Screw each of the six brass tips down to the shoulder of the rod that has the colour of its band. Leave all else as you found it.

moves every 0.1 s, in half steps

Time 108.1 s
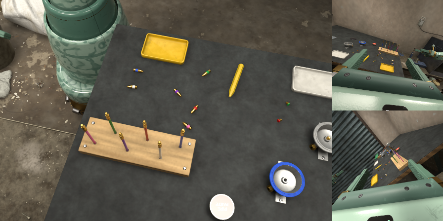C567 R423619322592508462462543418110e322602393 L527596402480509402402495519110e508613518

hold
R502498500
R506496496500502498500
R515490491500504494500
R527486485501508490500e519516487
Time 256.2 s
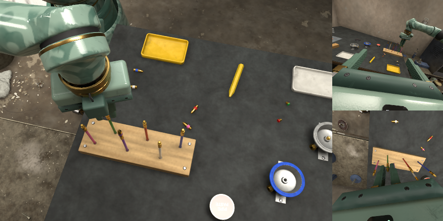C567 R474627301500600500598500521014e405572323 L539596400480509402402495520110e538626516

R498498502500382500500
R498500502500384502500
R500500502498382502500
R500500500498382502500
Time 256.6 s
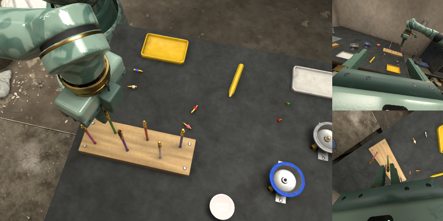C567 R474627301500600500548500588014e405579322 L539596400480509402402495520110e538626516

R500500500500382500500
R500500500500384500500
R500500502498382500500
R500498502498382502500
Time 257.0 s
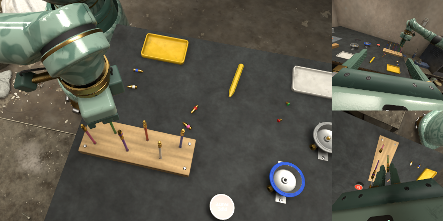C567 R474627301500600500455500589014e406585321 L539596400480509402402495520110e538626516

R498498502498384502500
R498500500498382502500
R500500500498380500500
R500500500500380500500
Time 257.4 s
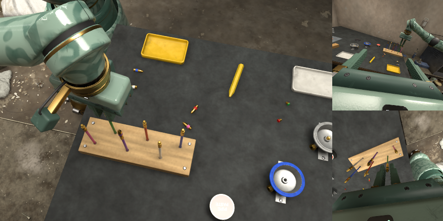C567 R474627301500600500406500535014e408591321 L539596400480509402402495520110e538626516

R500500502500384500500
R498500502498384502500e506516502
R500498502498382502500e502506502
R500498500498388500500e500494498
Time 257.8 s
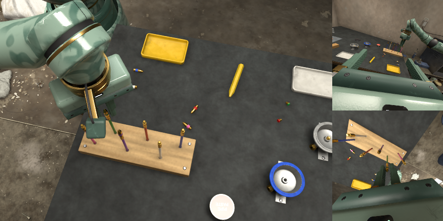C567 R474627301500600500417500444014e409595322 L539596400480509402402495520110e538626516

R500498500500428500500
R498498500
hold
hold
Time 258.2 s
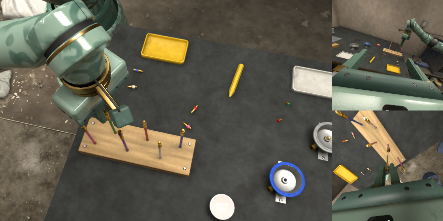C567 R474626301500600500439500421014e409594321 L539596400480509402402495520110e538626516

R500500502500548498495
R500500502500594498500
R498498500502616498497
R498496500502618500500
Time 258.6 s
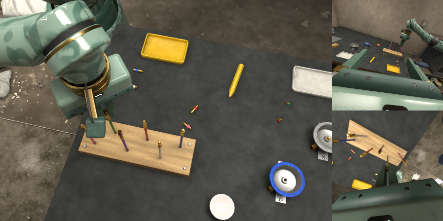C567 R475627301501600500407501463008e407590321 L539596400480509402402495520110e538626516

R498496500500618500500
R498496500500620500497
R498496500500618498500
R498496500502618500500
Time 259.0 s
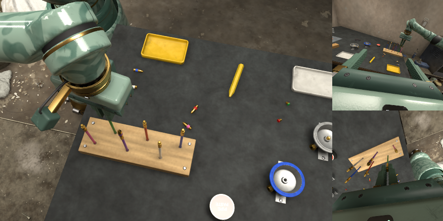C567 R475627301500600500411501546007e406584321 L539596400480509402402495520110e538626516

R498496500502616500500
R498496500500618500500
R498496500500618500500
R498496500500620498500
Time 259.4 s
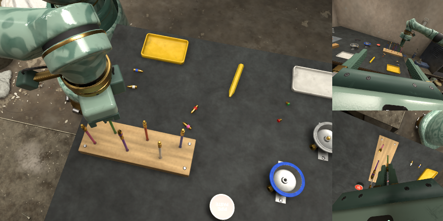C567 R475627301500600500477500597007e406577322 L539596400480509402402495520110e538626516

R496496500500616498500
R496496500500616500500
R496496500502618500500
R498496500500618500500
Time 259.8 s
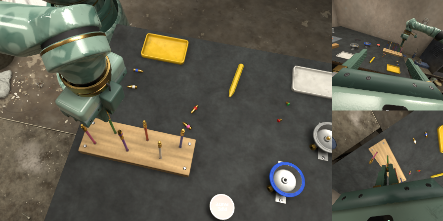C567 R474627301500600500557500582007e405572323 L539596400480509402402495520110e538626516

R498496500500620500500
R498496500500618500500e505462514
R498496498500618498500
R498496500500618498500e504482508
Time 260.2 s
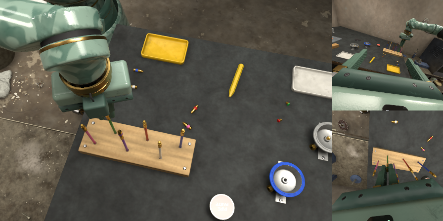C567 R475627301500600500599500510008e407565326 L539596400480509402402495520110e538626516

R498496500500618500500e500496502
R498496500500618500500
R498498500500618500500
R498498502500608498500
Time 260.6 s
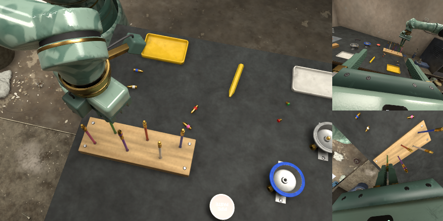C567 R474627301500600500573500432007e407562327 L539596400480509402402495520110e538626516

R500498502500570500500
hold
R500498500500504500500
hold
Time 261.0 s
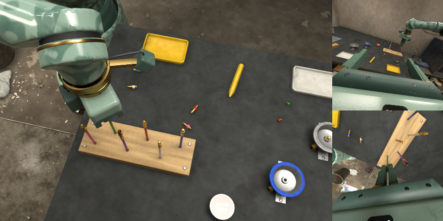C567 R474627301500600500549501413007e408560328 L539596400480509402402495520110e538626516

R500494500500500500509
R502476502500494498500
R506460504498484498500
R514458507492450496500
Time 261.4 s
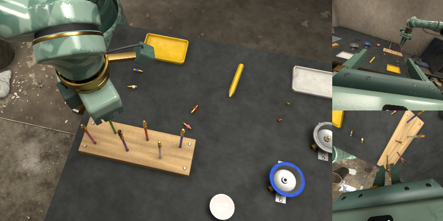C567 R475623301501600500553500415016e408559329 L539596400480509402402495520110e538626516

R522466507486416491500
R524478507482398491500
R524486507480394495500
R526492509478394497500
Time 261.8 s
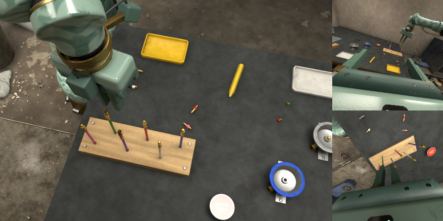C567 R479618302508599493590490458016e405561327 L539596400480509402402495520110e538626516

R528496510474394499500
R526502507472398500500
R526504507470396502500
R528508508468398506500e496524492
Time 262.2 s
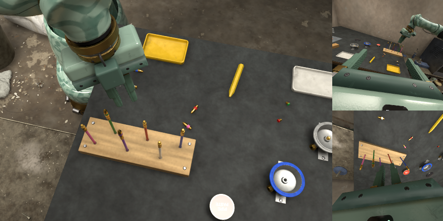C567 R485617304517597484594489533016e404567324 L539596400480509402402495520110e538626516

R528510510464398508500
R528512510461400510500
R526512507461402512500
R526514507457404514500
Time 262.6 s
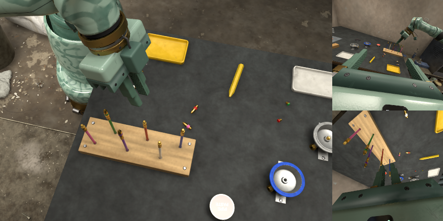C567 R491620305527593475538513592016e404573323 L539596400480509402402495520110e538626516

R526516507455404516500
R526520507453406517500
R526522507451408519500
R528524508447408523500
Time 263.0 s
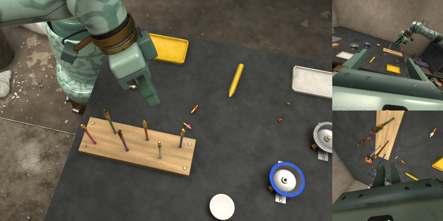C567 R497624307536587467470544584016e405581321 L539596400480509402402495520110e538626516

R528522508443410525500e504526498
R526526507443412525500e506520500
R526530507440414527500e504524500
R524530505438418529500
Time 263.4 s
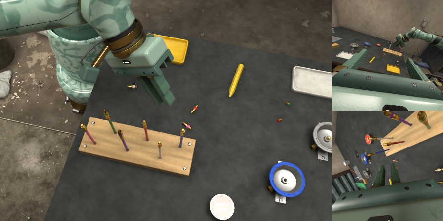C567 R503630308545579459423558526016e406586321 L539596400480509402402495520110e538626516

R524536503436418532500
R524538503434422534500
R522542503434424534500
R518542503440436531500
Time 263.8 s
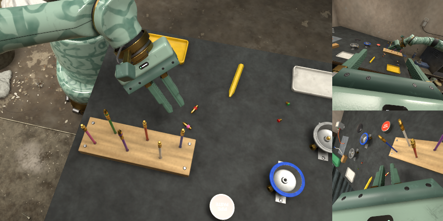C567 R508638309553570452417532455016e408591321 L539596400480509402402495520110e538626517

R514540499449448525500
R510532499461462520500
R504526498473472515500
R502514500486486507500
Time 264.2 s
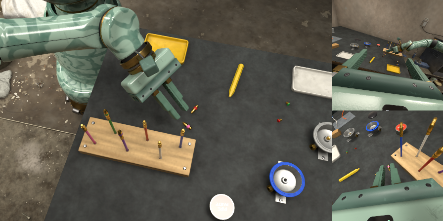C567 R510645308557564449432502426016e409594322 L539596400480509402402495520110e538626517

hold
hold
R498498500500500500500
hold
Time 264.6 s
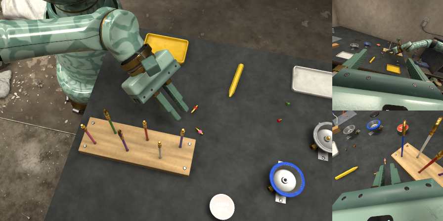C567 R510646308558564449434500425016e409594322 L539596400480509402402495520110e538626517

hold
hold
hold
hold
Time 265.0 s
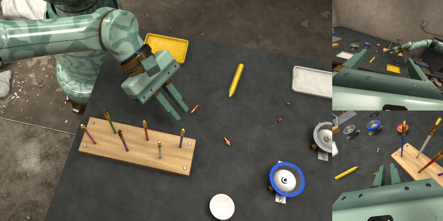C567 R510646308558564449434500425016e409594322 L539596400480509402402495520110e538626517

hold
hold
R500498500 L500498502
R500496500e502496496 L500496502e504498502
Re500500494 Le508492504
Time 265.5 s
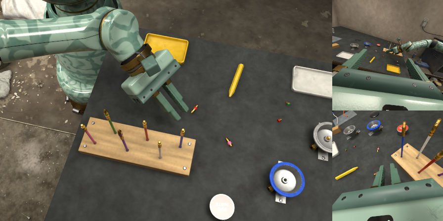C567 R510646308558564449434500425016e410594322 L539596400480509402402495520110e538626517

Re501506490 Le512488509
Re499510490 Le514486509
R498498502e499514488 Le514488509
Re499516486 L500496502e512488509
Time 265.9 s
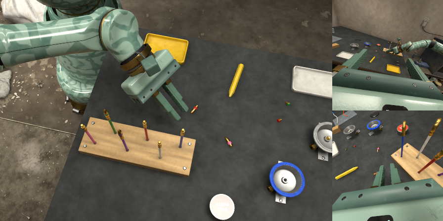C567 R510646308558564449434500425016e409596320 L539596400480509402402495520110e541623518

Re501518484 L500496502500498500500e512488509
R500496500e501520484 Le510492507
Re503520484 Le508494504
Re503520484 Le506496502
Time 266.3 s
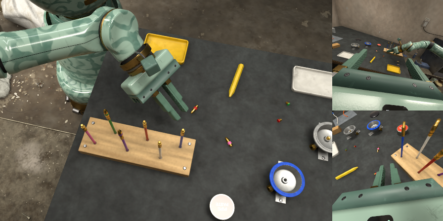C567 R510646308558564449434500425016e409600316 L539596400481510402402494519110e543621520

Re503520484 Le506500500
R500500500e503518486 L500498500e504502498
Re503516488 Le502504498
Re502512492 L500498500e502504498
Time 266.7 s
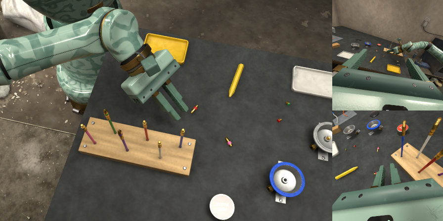C567 R510646308558564449434500425016e410604313 L539596400481509402402494519110e543621520

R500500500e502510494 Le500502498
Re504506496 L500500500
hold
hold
